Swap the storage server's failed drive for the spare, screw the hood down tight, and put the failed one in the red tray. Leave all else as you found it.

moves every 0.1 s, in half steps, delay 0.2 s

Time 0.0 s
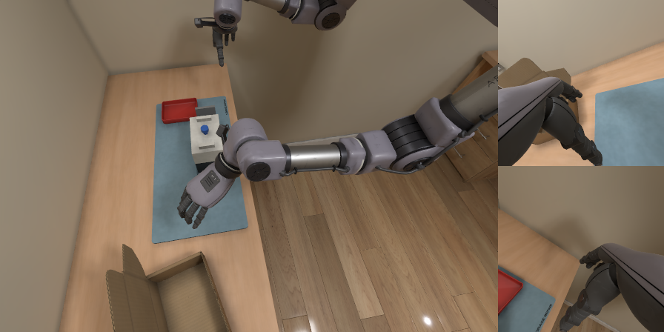C558 R475631449492600496481503598096t515488623i526605624m505606625r484606622l460602603e561597454 L474645317490599502580507559096t515512623i526395624m505394625r484394622l460398603e582599327

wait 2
R498500502502500504500
R493500505505500509500
R489500511506502515500
R484498514510502521500
R480496516513500528500
R478492516514498532500
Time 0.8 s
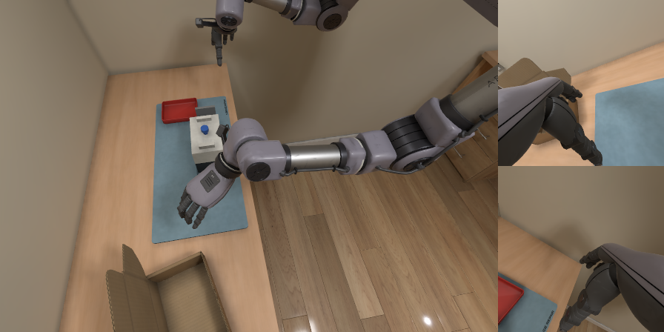C558 R473631450485599499482498598096t515488623i526605624m505606625r484606622l460602603e562597453 L474645317490599502580507559096t515512623i526395624m505394625r484394622l460398603e582599327

R474486519518498538500
R474478519519496543500
R476470513520492549500
R479462508522488551500
R482454500522484553500
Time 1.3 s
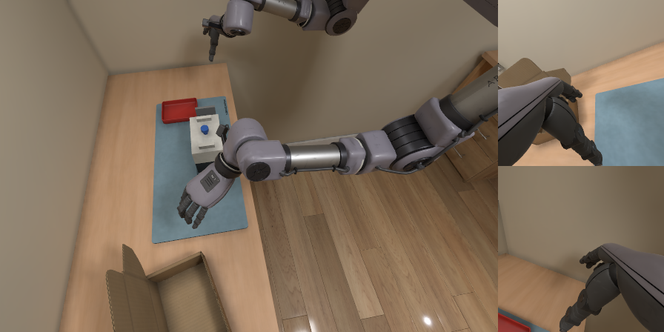C558 R466627455455588512483478596096t515488623i526605624m505606625r484606622l460602603e569600452 L474645317490599502580507559096t515512623i526395624m505394625r484394622l460398603e582599327

R487446490522478555500
R494438479524472555500
R501428472527466558500
R501416472529462558500
R501408476530460556500
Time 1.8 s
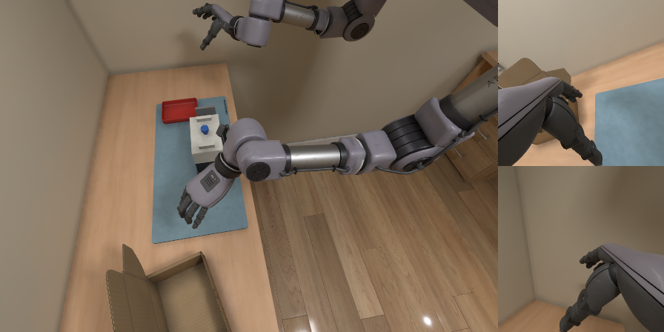C558 R461612453417555514482451586096t515488623i526605624m505606625r484606622l460602603e583603450 L474645317490599502580507559096t515512623i526395624m505394625r484394622l460398603e582599327

R503410472531456548500
R509422461534450540500
R514446449533446528500
R519468440535444514500
R525490439534446500500
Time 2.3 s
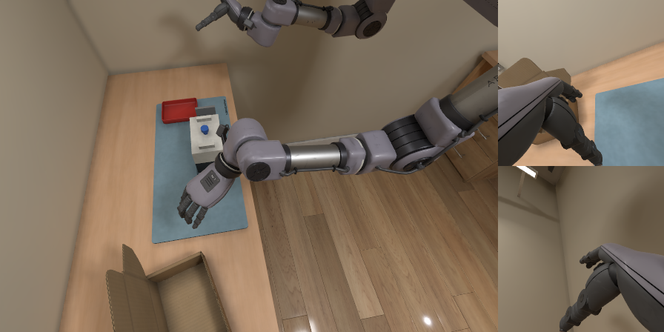C558 R462589444402516486479423560096t515488623i526605624m505606625r484606622l460602603e593604454 L474645317490599502580507559096t515512623i526395624m505394625r484394622l460398603e582599327

R531512445536450488500e524494521
R533532456535454476500e524494519
R534548470534464468500
R534558488535474460500
R533564508533486456500
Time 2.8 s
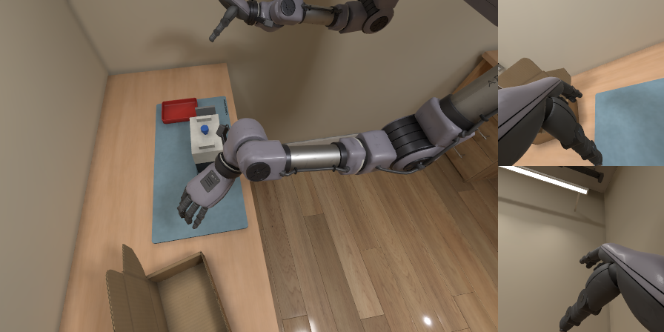C558 R469592428419533451453414520096t515488623i526605624m505606625r484606622l460602603e599602459 L474645317490599502580507559096t515512623i526395624m505394625r484394622l460398603e582599327

R533564524532496453500
R532560538529506455500
R530554550529516459500
R531544560527524463500
R531534564524528469500
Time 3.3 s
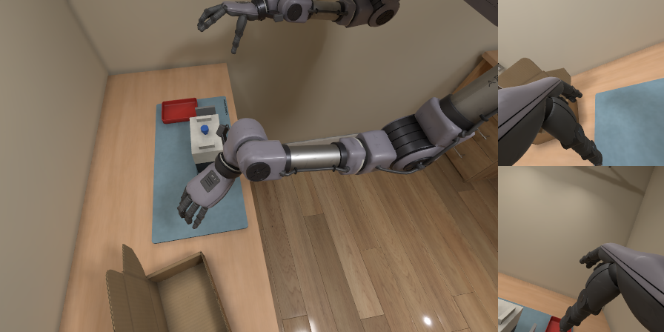C558 R479610434444574462422438495096t515488623i526605624m505606625r484606622l460602603e604600465 L474645317490599502580507559096t515512623i526395624m505394625r484394622l460398603e582599327

R528524568523530473500
R526514566521532478500
R525506561518532484500
R524502555515530490500
R520498549513528491500
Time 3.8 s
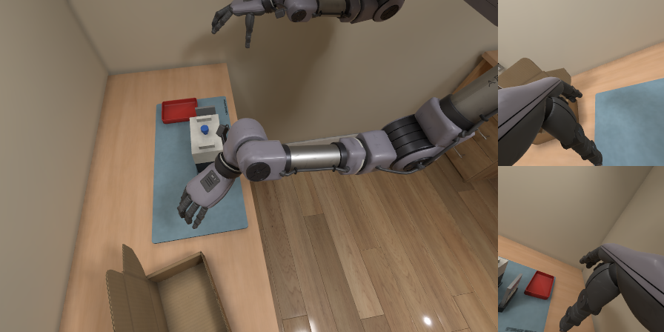C558 R487617451459591491409459507096t515488623i526605624m505606625r484606622l460602603e608598469 L474645317490599502580507559096t515512623i526395624m505394625r484394622l460398603e582599327

R515494540511522495500
R513494530508518497500
R510494521506512499500
R507498511504508498500
R501498506
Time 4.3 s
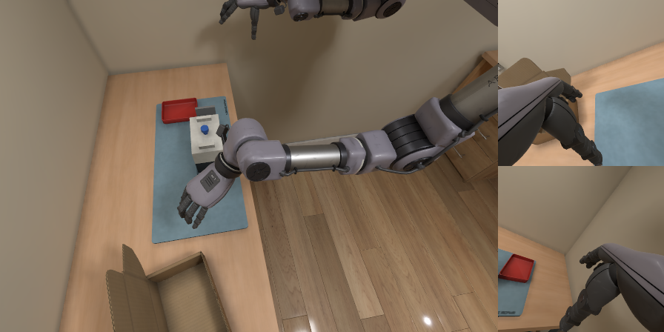C558 R492617463464593508410463523096t515488623i526605624m505606625r484606622l460602603e610597471 L474645317490599502580507559096t515512623i526395624m505394625r484394622l460398603e582599327

hold
hold
hold
hold
R500500500 B499499505
B497497516
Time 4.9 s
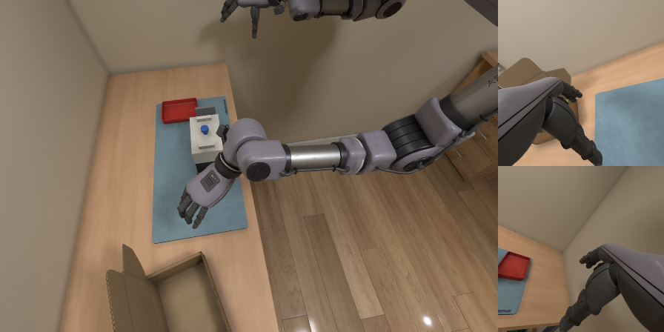C558 R492616464464593510410463524096t515488623i526605624m505606625r484606622l460602603e610597471 L474645317490599502580507559096t515512623i526395624m505394625r484394622l460398603e582599327

B495494530
B493491542
B492489553
B490487563
B489485570
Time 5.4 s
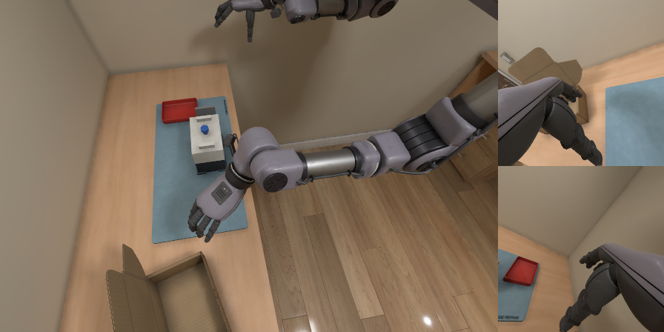C558 R487616456463593507409463516096t515488623i526605624m505606625r484606622l460602603e605597473 L483645307490599501574507566096t515512623i526395624m505394625r484394622l460398603e588599327

B488484575
B488483580
B488483582
B488483582
B488484578
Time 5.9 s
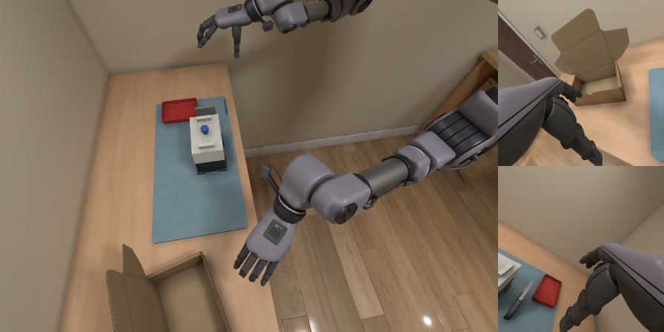C558 R477616429463593497408463491096t515488623i526605624m505606625r484606622l460602603e587597476 L511645285490599498554507584096t515512623i526395624m505394625r484394622l460398603e606599331

B489484574
B489486567
B491488557
B493490547
B495493536
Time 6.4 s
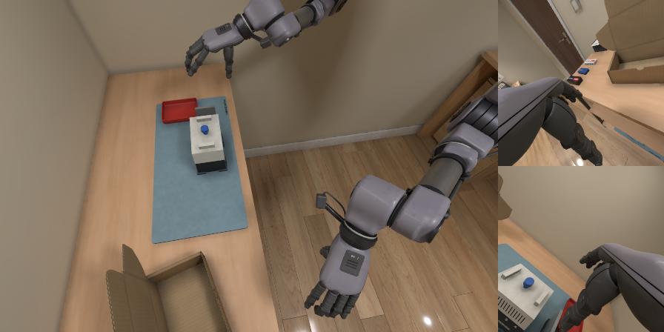C558 R474616401465593487413463468096t515488623i526605624m505606625r484606622l460602603e567597475 L545645271490599496531507595096t515512623i526395624m505394625r484394622l460398603e625599341

B496496523
B498498511
hold
hold
hold
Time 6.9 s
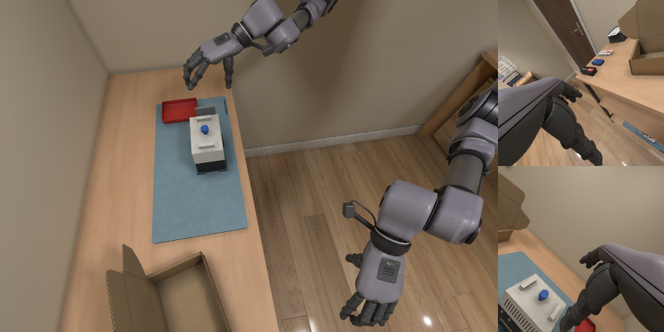C558 R474616391467593484416463459096t515488623i526605624m505606625r484606622l460602603e558597473 L558645268491599495521507597096t515512623i526395624m505394625r484394622l460398603e632599346

hold
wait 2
Rr501494501l500499500
Rr503467498l504482506
Rr505439474l510452499
Rr504444453l512438474
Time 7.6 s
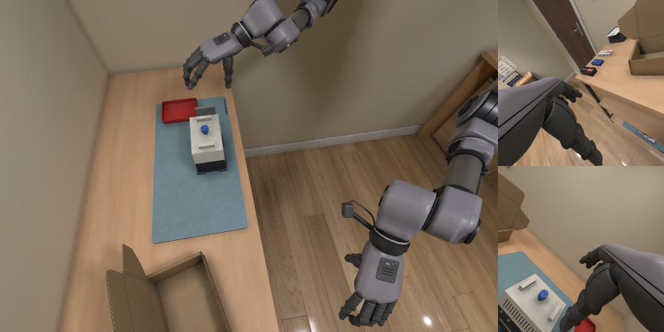C558 R474616391467593484416463459096t515488623i526605624m505606625r484603622l461601604e558597473 L557645268491599495522507597096t515512623i526395624m505394625r484394622l460398603e632599346

Rr502468449l508456454
Rr500492468l503482458
hold
Rr500499496l500500493
R497504497500508497500t500503501i500497501m500497500r500500498
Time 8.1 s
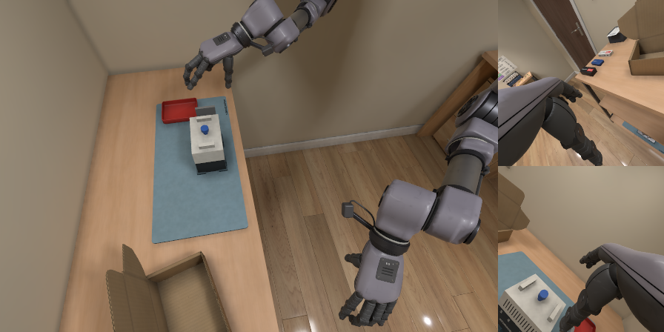C558 R474616391467593484416463459096t515488623i526605624m505606625r489540569l473538564e558597473 L557645268491599495522507597096t515512623i526395624m505394625r484394622l460398603e632599346

R492516488500524492500t500506501i499494501m500493500
R487528477501542486500t500509501i499491501m500490500
R485540468502556482500t500511501i499490500m500489500
R482544465501566480500t500511500i499490500m500489500
R482544465501572480500t500511500i499490500m500489500
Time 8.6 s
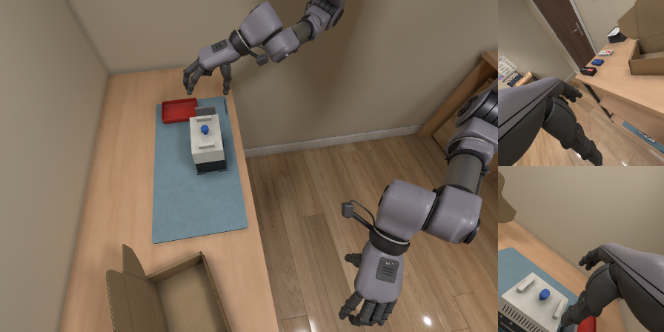C558 R472620388471595490408469478087t515495624i525597626m505598625r489540566l473537560e561601461 L557645268491599494522507597096t515512623i526395624m505394625r484394622l460398603e632599346

R483542469501574480500t500511500i499489500m500489500
R484538474499572482500t500511500i499489500m500489500
R487536480496574484500t500511500i499489500m500489500
R489532485495574488500t500502500i500499500m500498500
R491528490493574490500t501519497i499490499m500490498r500500498l500500498
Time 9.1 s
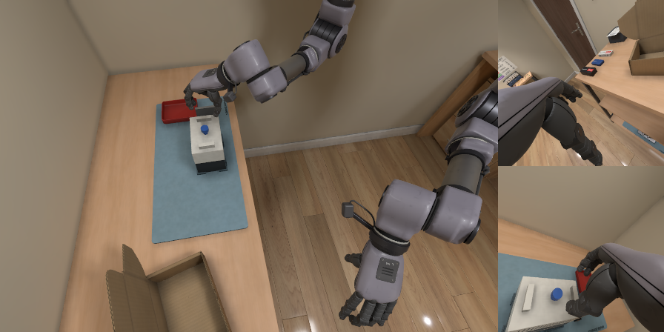C558 R469631381486599503408486538054t515512625i524581626m505581625r489540566l473537560e558604427 L557645268491599494522507597096t515512623i526395624m505394625r484394622l460398603e632599346

R493526493493572493500t500499500i500497500m500498500r500499500l500500499
R495524494493574493500t500502500i500496500m500496500r500499500
R496524496493570493500t499496501r500500501l500500501
R493520495493562493500
R496514498496546496500
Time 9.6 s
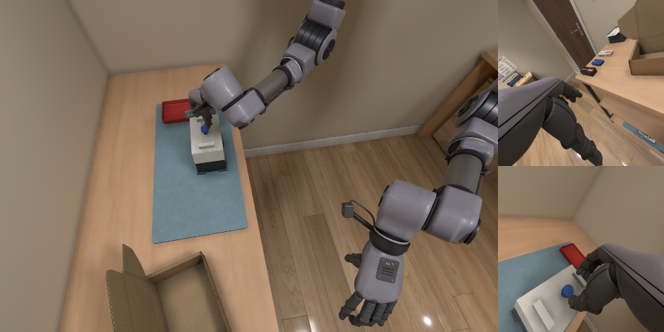C558 R468639379497600503451496587040t515519624i523574626m505574625r489539566l473537559e545597410 L557645268491599494522507597096t515512623i526395624m505394625r484394622l460398603e632599346

R499510499497530497500
hold
hold
R500500500500500500500
hold
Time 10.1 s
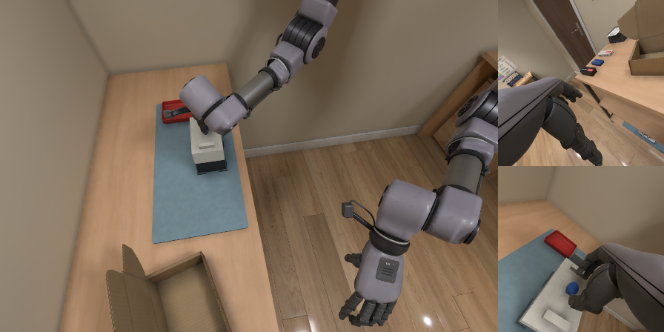C558 R467642378500600500478500598039t515519625i523574626m505574625r489540566l473537560e536591404 L557645268491599495522507597096t515512623i526395624m505394625r484394622l460398603e632599346

hold
R500516500500502500500t500504500i500496500m500497500
R500532500500506500500t500506499i500497499m500498499
R500530500500520500500t502523494i499488497m500490497r500500498l500500498
R500516500500536500500t500502500i500498500m500498500r500500499l500501500
R497508500500546500500t501507499i500496500m500497500
R500506503500546500500t502511497i500496499m500497499r500500497l500500498
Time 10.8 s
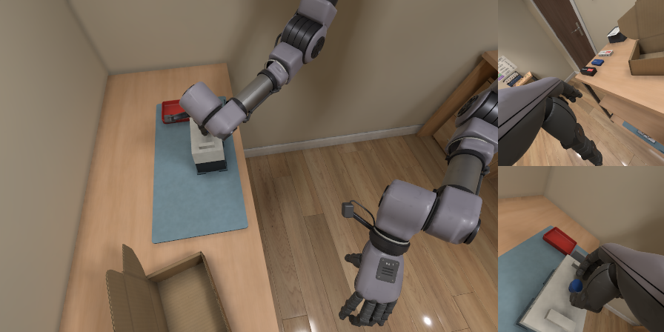C558 R467647378500600500485500599028t515527623i522569625m505570624r489540566l473537559e535590403 L557645268491599495522507597096t515512623i526395624m505394625r484394622l460398603e632599346

R500506500500536500500t500495501i500502500m500501501r500500501l500500501
R501504501500528500500i500504501
R500502503t500491502i500504501m500504502l500500502
R500500500499506499500t500495501m500502501
Rt500499500
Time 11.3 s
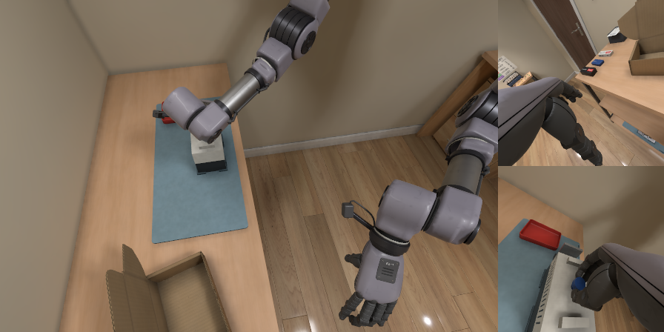C558 R467648378500600500519500598026t515527624i522568625m505568625r489540565l473538559e528584398 L557645268491599494522507597096t515512623i526395624m505394625r484394622l460398603e632599346

R500500500500500500500t500501500
Rt500504500i500499500m500498500
Rt500506500i500496500m500494500
hold
Rt500505500i500496500m500494500
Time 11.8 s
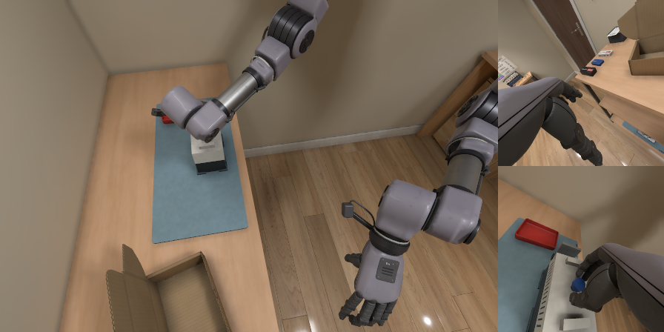C558 R467648378500600500522500598030t515524625i523570625m505570626r489540566l473538560e527583398 L557645268491599495522507597096t515512623i526395624m505394625r484394622l460398603e632599346

Rt500504500i500495500m500494500
Rt500499500m500497500
Rt500502499i500499500m500498499
Rt501513496i500496498m500494497r500500499l500500499
Rt502525492i499491497m500489495r500500497l500500497
Rt503531488i499486495m500485493
